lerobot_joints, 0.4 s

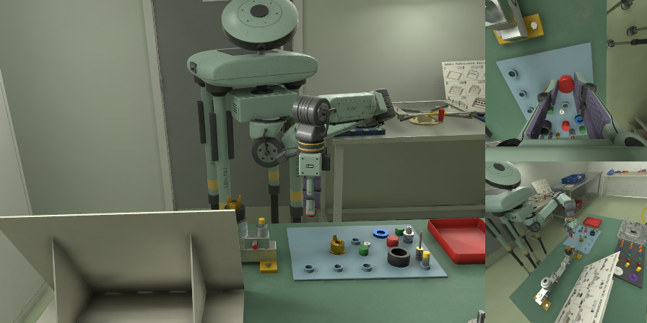R joints -60 112 70 116 62 97 57, 614 -27 956, 0 0 -100, -88 48 0, 26. Torso joints 579. Base. Camera 1548 -450 1425, -92 24 -32, 27 96 -5
{"j1.pos": -60.4, "j2.pos": 111.8, "j3.pos": 69.9, "j4.pos": 116.4, "j5.pos": 61.5, "j6.pos": 97.1, "j7.pos": 57.0, "grip.pos": 22, "t1.pos": 578.5, "forward.pos": 0.0, "left.pos": 0.0, "turn_left.pos": 0.0}

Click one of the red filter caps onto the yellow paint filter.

{"j1.pos": -43.7, "j2.pos": 116.1, "j3.pos": 70.7, "j4.pos": 103.6, "j5.pos": 59.6, "j6.pos": 100.4, "j7.pos": 42.8, "grip.pos": 18, "t1.pos": 577.1, "forward.pos": -0.1, "left.pos": 0.1, "turn_left.pos": 0.0}
